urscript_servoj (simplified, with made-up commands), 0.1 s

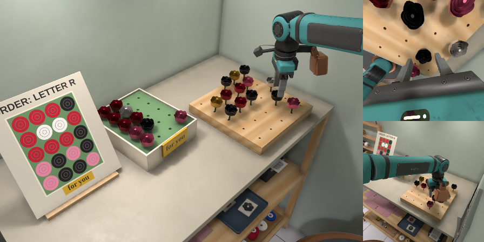R joints 15 -4 109 -3 76 116, 580 -153 909, -3 -4 -100, 76 -65 0, 56. Camera 71 706 1515, 60 -50 -63, -63 -77 1
servoj([0.2688, -0.0709, 1.9098, -0.0452, 1.3208, 2.0160])
rq_move(124)

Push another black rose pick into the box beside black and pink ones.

servoj([0.2726, -0.0653, 1.9414, -0.0394, 1.2818, 2.0123])
